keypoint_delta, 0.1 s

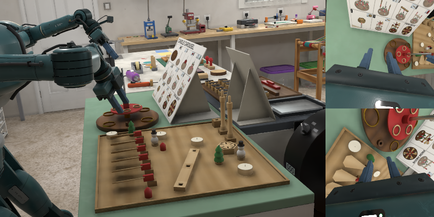R -161 337 1164, 33 88 33, 34 -44 83, 38. L -221 225 1530, 57 81 -16, 1 -20 -98, 38. Base. Camera 450, -2 29 96, 100 8 0

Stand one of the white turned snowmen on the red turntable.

R523499468468504514491504501 L500500500 B500500500
